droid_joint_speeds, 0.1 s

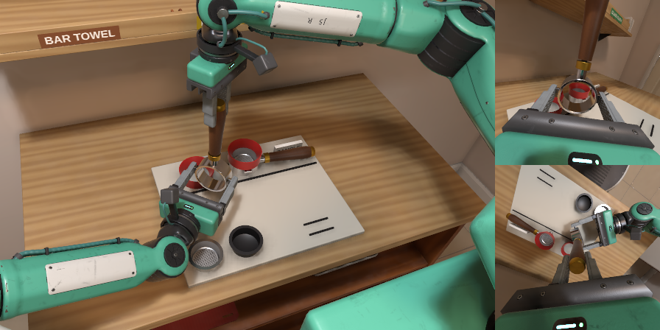R joints 106 5 -89 78 -74 95 35, 578 86 275, -3 2 -100, -62 78 3, 30. L joints 83 51 -121 122 124 43 130, 571 93 117, 73 -68 -1, -68 -73 -1, 81. Torso joints 557. Base. Camera 43 282 759, 61 -31 -73, -37 -93 8

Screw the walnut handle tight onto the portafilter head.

[0.17, -0.03, -0.24, -0.03, 0.21, -0.15, 2.02, 1.00, 0.00, 0.00, 0.00, 0.00, 0.00, 0.00, 0.00, 0.36, -0.001, 0.000, 0.000, 0.00]
